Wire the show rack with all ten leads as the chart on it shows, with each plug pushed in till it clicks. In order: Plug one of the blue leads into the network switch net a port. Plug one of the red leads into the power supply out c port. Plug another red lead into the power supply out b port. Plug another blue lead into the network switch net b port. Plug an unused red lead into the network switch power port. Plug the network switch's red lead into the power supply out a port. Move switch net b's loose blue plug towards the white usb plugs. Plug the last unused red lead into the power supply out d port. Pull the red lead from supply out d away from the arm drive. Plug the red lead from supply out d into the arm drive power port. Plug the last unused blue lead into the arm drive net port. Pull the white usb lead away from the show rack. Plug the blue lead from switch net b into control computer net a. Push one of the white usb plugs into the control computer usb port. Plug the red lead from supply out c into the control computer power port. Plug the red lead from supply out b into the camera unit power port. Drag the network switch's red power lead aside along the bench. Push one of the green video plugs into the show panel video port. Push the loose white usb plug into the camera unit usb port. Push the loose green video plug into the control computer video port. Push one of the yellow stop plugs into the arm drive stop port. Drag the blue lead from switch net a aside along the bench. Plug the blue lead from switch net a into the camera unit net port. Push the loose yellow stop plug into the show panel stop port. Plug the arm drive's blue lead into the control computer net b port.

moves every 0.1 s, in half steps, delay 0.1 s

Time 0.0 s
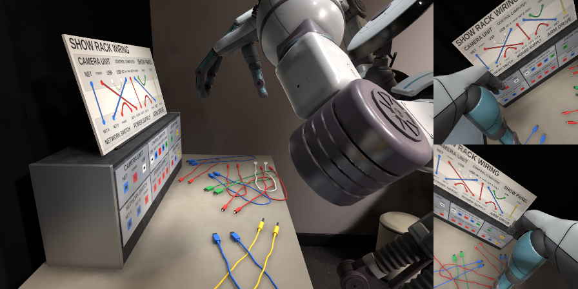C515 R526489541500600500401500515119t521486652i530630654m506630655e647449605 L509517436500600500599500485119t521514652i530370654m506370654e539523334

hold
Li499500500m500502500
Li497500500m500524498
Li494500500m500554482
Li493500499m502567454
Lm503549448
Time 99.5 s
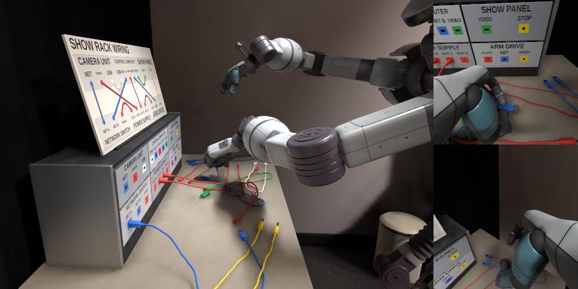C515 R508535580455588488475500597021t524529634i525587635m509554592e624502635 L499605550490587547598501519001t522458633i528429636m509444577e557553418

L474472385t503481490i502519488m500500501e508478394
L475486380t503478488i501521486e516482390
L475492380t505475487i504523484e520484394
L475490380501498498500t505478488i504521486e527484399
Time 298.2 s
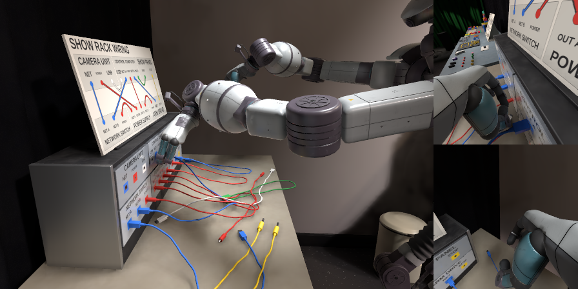C515 R508537580454588488475500597021t524529634i525587635m509554593e623509635 L457576473463593503509501600000t523449633i529435635m509446585e552533412

L494500501t501498498i500501499m500500496
L493500502t500501499i499498500m500500496
L493498502m500499498
Li500499500m500499501
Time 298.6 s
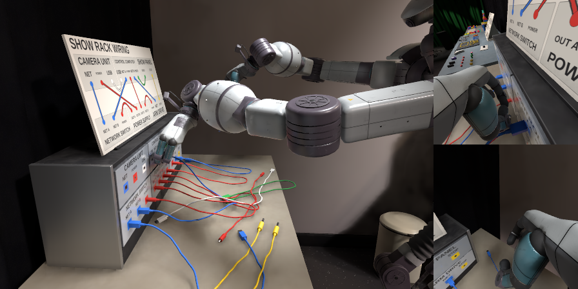C515 R508537580454588488475500597021t524529634i525587635m509554593e623509635 L455576473463593503509500600000t523450632i529434635m509446580e552533413

Lt501499499i500501500m500499504
Lt503489494i502511494m500500504
Lt505480487i504519487m500500502
Lt506478486i504520485m500500498
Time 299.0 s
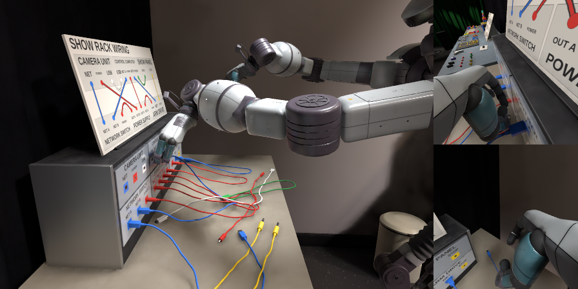C515 R508537580454588488475500597021t524529634i525587635m509554593e623509635 L455576473463593503509500600000t522449631i530435634m509445583e552533413

L498500499t504483489i501514490m500500496
L498500496t505487492i504511492
Lt505492494i504507495m500500497
L499498502t504496497i503503498m500499497
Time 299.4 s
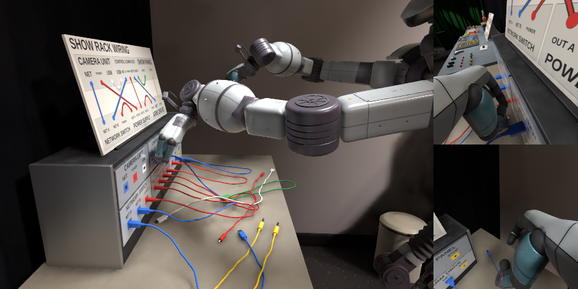C515 R508537580454588488475500597021t524529634i525587635m509554593e623509635 L455576473463593503509500600000t521448630i528436633m509445580e552533413

Lt503500499i502499500m500499497
L499500504t500505501i496494503m500499497
Lm500499500
L499502504m500501504
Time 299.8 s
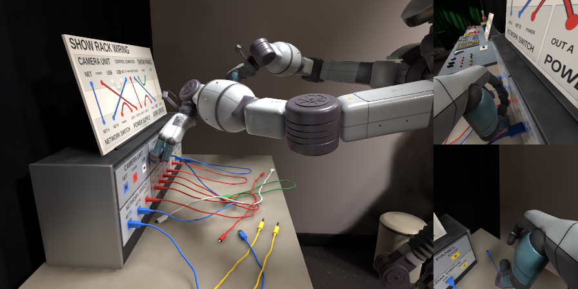C515 R508537580454588488475500597021t524529634i525587635m509554593e623509635 L454576473463593503509500600000t522449630i531434633m509444577e552533414

L498504503t502496498i501506497m500501507
L498506503t504485493i503516490e498494506
L498508503t506477486i505523483m500500502
L499506502t505481489i505519488m500500497
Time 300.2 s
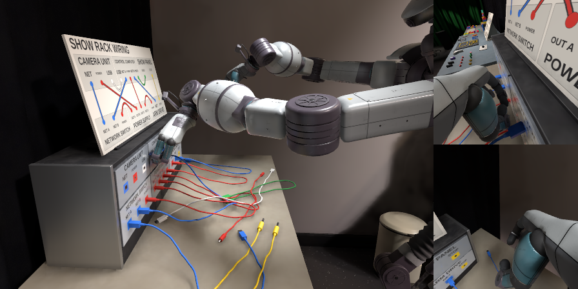C515 R508537580454588488475500597021t524529634i525587635m509554593e623509635 L454577473463593504509500600000t522448629i529434633m509445582e552533414

L498506499t505485491i505514491
L498502496t504489494i503511494m500500497
L498500496t503494496i504506496m500499497
L498500496t502498498i503502499m500499497
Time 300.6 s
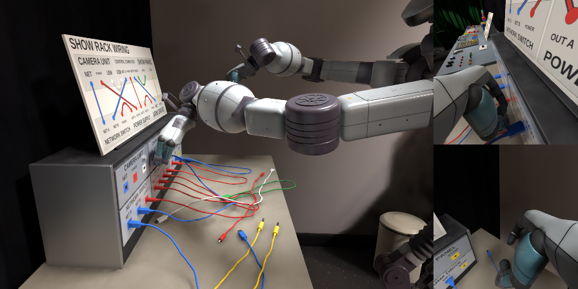C515 R508537580454588488475500597021t524529634i525587635m509554593e623509635 L454577473463593504509500600000t522448630i528435633m509445579e552533413

L500498497t501502500i502498501m500499497
L500496497t500505501i498495502m500499498
L500494500m500501503
L499494502t500502501i499498501m500501506
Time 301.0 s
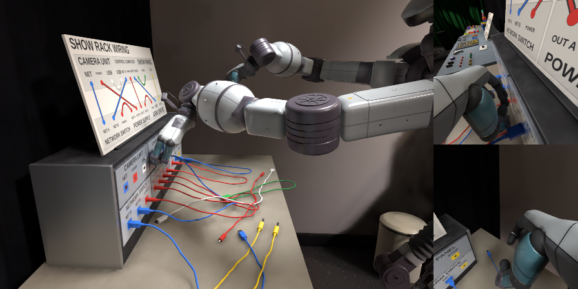C515 R508537580454588488475500597021t524529634i525587635m509554593e623509635 L454577472463593503509500600000t523450630i531433634m509444576e552533413

L499496504t502490495i501511494m500502507
L499498504t505480489i504520487
L499500504t505478486i504522484m500500499
L500502503t505482489i503516489m500500496
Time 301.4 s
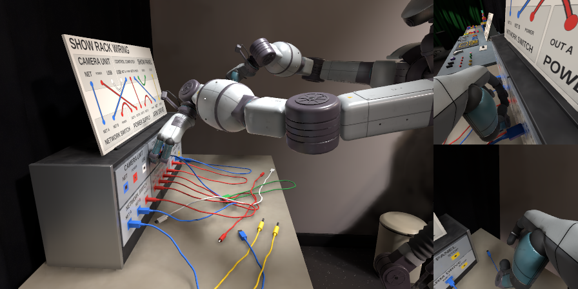C515 R508537580454588488475500597021t524529634i525587635m509554593e623509635 L454576473463593503509500600000t523448630i531436632m509445583e552532414

L500502503t505486492i505513492
Lt504490494i504508495m500500497
L500504500t503494496i503505497m500499497
Lt502499498i502501499m500499497
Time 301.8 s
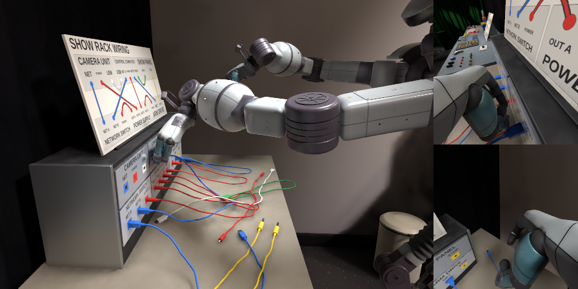C515 R508537580454588488475500597021t524529634i525587635m509554593e623509635 L454576473463593503509500600000t522448630i529435632m509445579e552532414

Lt500503501i496495503m500499497
Lt500506502i497494503m500499499
Lm500500504
Lt502497499i500505498m500501507
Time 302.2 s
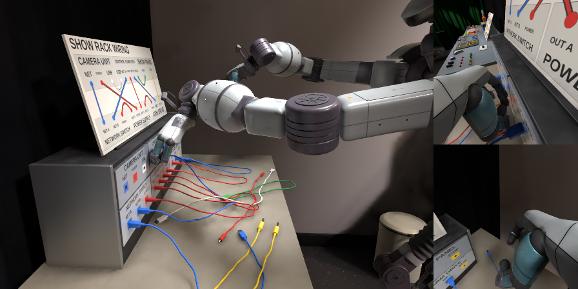C515 R508537580454588488475500597021t524529634i525587635m509554593e623509635 L454576473463593503509500600000t522450630i530431634m509444575e552532414

Lt504486493i502516491m500501507
L502500501t504483491i502518489
L508500499t502494496i502507495m500501504
L521500496t501508501i500492501m500500503
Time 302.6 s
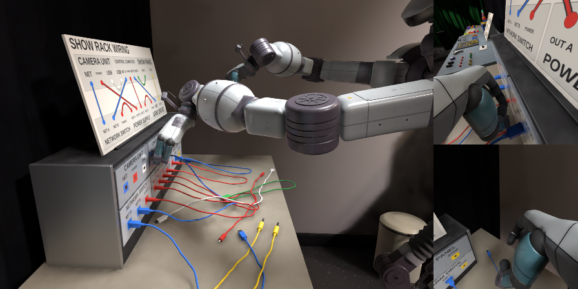C515 R508537580454588488475500597021t524529634i525587635m509554593e623509635 L454576473463593504509500600000t522448630i528435633m509445583e552532414

L536498493t500516503i499484503m500500509
L551496490t500516504i498484504e504504460
L563496488t500510502i498491502e506504454
L565496493t501503501e505494458
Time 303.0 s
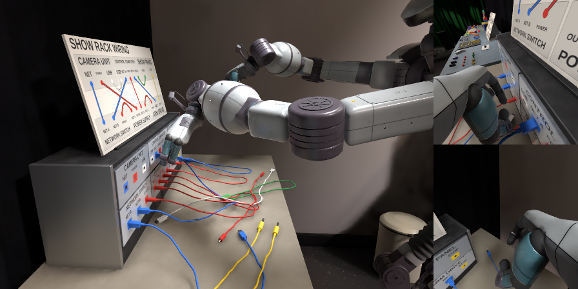C515 R507537580454588488475500597021t524529634i525587635m509554593e623509635 L463576471462593503509500600010t523463633i528420636m509445592e553534405

L558498495t501499500i499501500e501472463
L545498495e500462472
L528498497t500498500i500502500e498474486
L517498498e499482492
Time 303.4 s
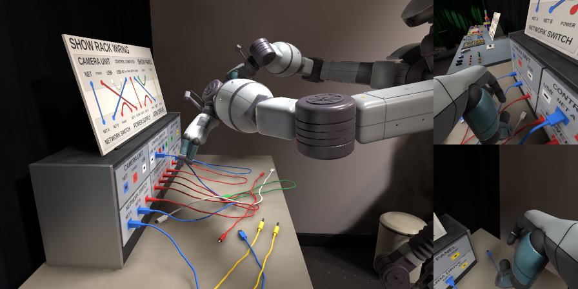C515 R508537580454588488475500597021t524529634i525587635m509554593e623509635 L474576470462592503509500600010t524463633i527420636m509445592e554530399

hold
Lt500499500
Li499501500
hold
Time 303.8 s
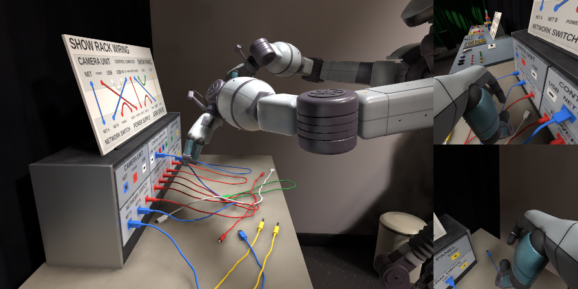C515 R507537580454588488475500597021t524529634i525587635m509554593e623509635 L476576470463593503509500600008t524462633i527422636m509445592e554528397

L502500501t501499500
L508504509500502500500e499494502
L526514526500506497500e498482503
L550526540499508494500e496468505
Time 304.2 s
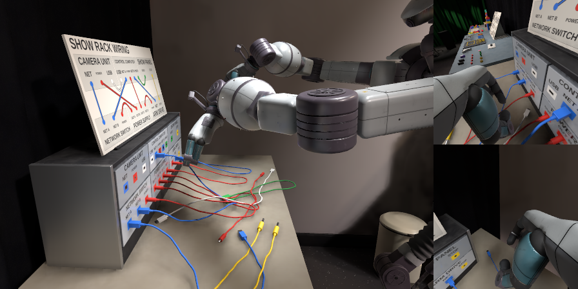C515 R507537580454588488475500597021t524529634i525587635m509554593e623509635 L477576471463593504510500600007t524461633i526422636m509445592e554527397

L569538545501510493500e495456506
L581548539500510490500e494452511
L585552524498508486500e497454508
L575548508498504486500e498460506
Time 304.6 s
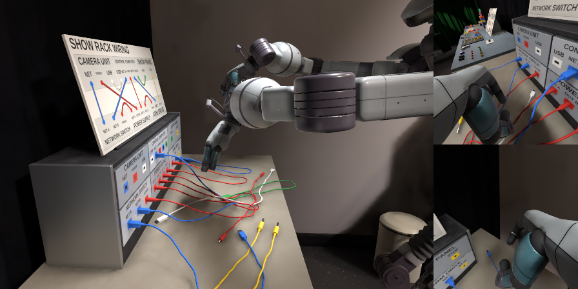C515 R508537580454588488475500597021t524529634i525587635m509554593e623509635 L493585480468595506517500599007t524461633i526422636m509445592e553519399

L554534499499500489500e498468506
L531518496e500484500
L511506499e500494500
L501500498500500497500
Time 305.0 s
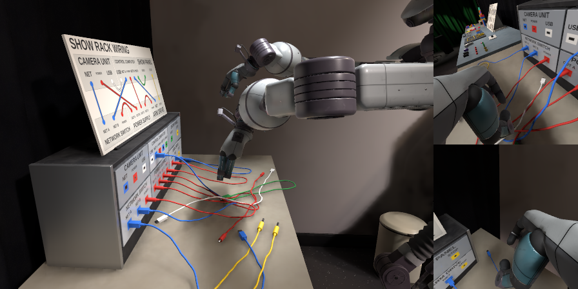C515 R507537580454588488475500597021t524529634i525587635m509554593e623509635 L503592480473596505518500598007t524461633i526422636m509445592e552512400

hold
L497498500
L497502500
L499508502500500497500
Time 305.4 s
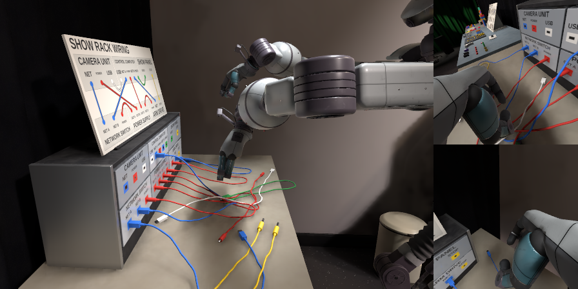C515 R508537580454588488475500597021t524529634i525587635m509554593e623509635 L503592480474597505518500598007t524461633i526422636m509445592e552513400

L499518504498498496500
L497530508499498494500
L495540509498498493500
L494546508499496492500
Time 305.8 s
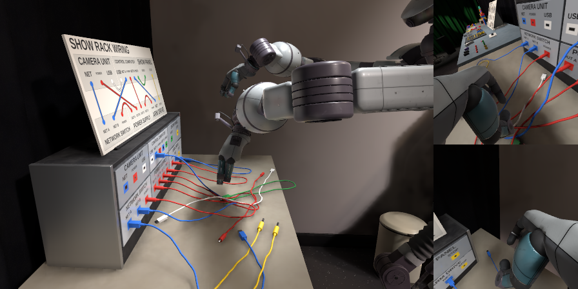C515 R508537580454588488475500597021t524529634i525587635m509554593e623509635 L503598481479598503516500599007t524461633i526422636m509445592e552517403

L495546509499496492500e498524522
L497540508498496493500e498520522
L497528508499496494500e498514519
L498520503
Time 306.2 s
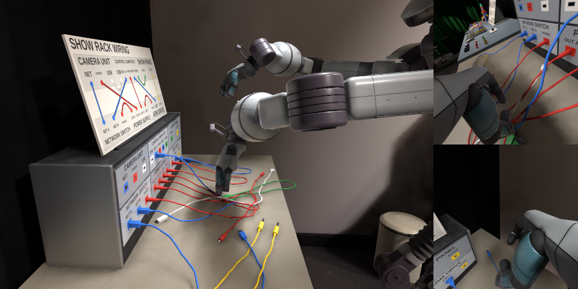C515 R508537580454588488475500597021t524529634i525587635m509554593e623509635 L502607483484599502513500599007t524461633i526422636m509445592e551521408

L499510502
L500504500500500500500
hold
hold
L496506502
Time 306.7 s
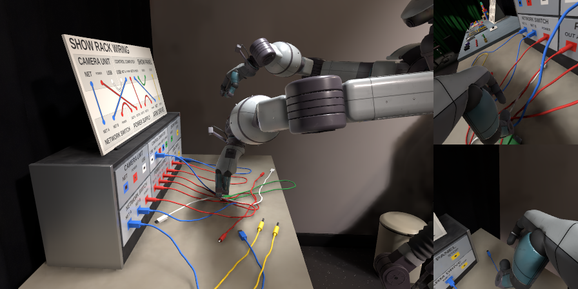C515 R508537580454588488475500597021t524529634i525587635m509554593e623509635 L502608483485599502513500599007t524461633i526422636m509445592e551522409

L493514502
L496522502
L496524502
L497520500
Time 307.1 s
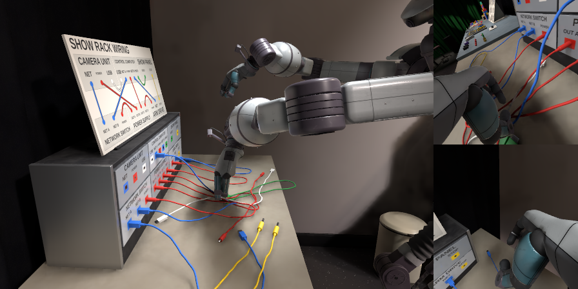C515 R508537580454588488475500597021t524529634i525587635m509554593e623509635 L501611484485599502513500599007t524461633i526422636m509445592e551524410

L498512499
L500506500
hold
hold
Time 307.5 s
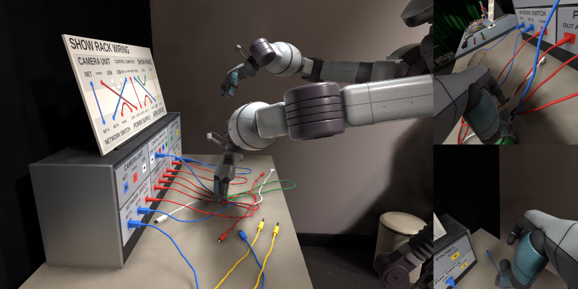C515 R508537580454588488475500597021t524529634i525587635m509554593e623509635 L501614484485599502513500599007t525461633i526422636m509445592e551526410

Li500502500
Lt500496501i501505500
Li501505500
Li501506500
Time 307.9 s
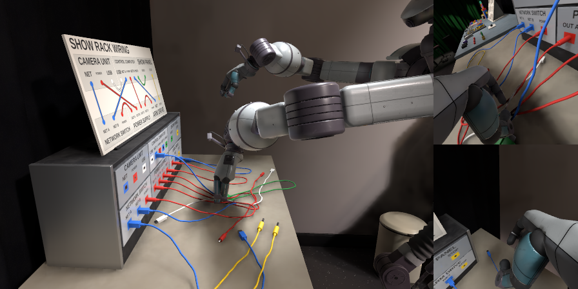C515 R508537580454588488475500597021t524529634i525587635m509554593e623509635 L501614484485599502513500599003t525459633i527425636m509445592e551526410

Lt499496500i500505500
Li500505500
Lt500496499i501506499
Lt500496499i501505499
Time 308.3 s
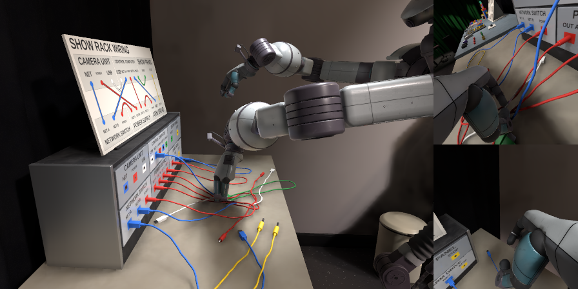C515 R508537580454588488475500597021t524529634i525587635m509554593e623509635 L501614484485599502513500599000t524455634i527431636m509445592e551526410

Lt500496500i501505499
Lt500495500i501505499
Lt500499499i500501499
Lt501494496i501506496m500500499
